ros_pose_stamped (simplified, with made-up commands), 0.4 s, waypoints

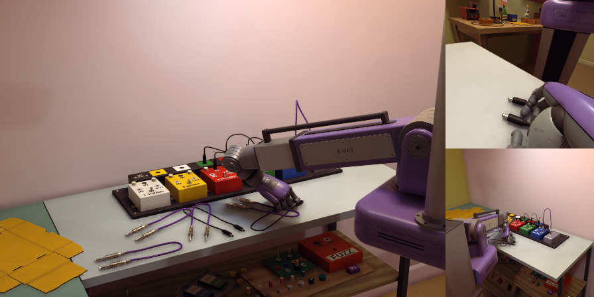R 504 -61 -2, 3 -52 -85, -100 -4 -1, 9, tips 18 28 104, 18 68 105, 6 37 87, -9 31 78, -18 32 70. Base. Camera -447 1348 797, 61 -71 -34, -76 -64 -2
pose: {position: {x: 0.5038, y: -0.0610, z: -0.0019}, orientation: {x: 0.694, y: -0.667, z: 0.201, w: 0.183}}
gripper: {position: 0.0094}
thumb: {thumb_x: 0.0175, thumb_y: 0.0278, thumb_z: 0.1041}
index: {index_x: 0.0177, index_y: 0.0676, index_z: 0.1051}
middle: {middle_x: 0.0060, middle_y: 0.0367, middle_z: 0.0871}
ring: {ring_x: -0.0087, ring_y: 0.0306, ring_z: 0.0776}
little: {little_x: -0.0182, little_y: 0.0321, little_z: 0.0699}
base: {forward: 0.0000, left: 0.0000, turn_left: 0.000}

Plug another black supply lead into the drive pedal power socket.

pose: {position: {x: 0.5046, y: -0.0626, z: -0.0066}, orientation: {x: 0.693, y: -0.667, z: 0.205, w: 0.183}}
gripper: {position: 0.0020}
thumb: {thumb_x: 0.0175, thumb_y: 0.0327, thumb_z: 0.1041}
index: {index_x: 0.0188, index_y: 0.0612, index_z: 0.1050}
middle: {middle_x: 0.0059, middle_y: 0.0367, middle_z: 0.0872}
ring: {ring_x: -0.0087, ring_y: 0.0314, ring_z: 0.0777}
little: {little_x: -0.0174, little_y: 0.0318, little_z: 0.0697}
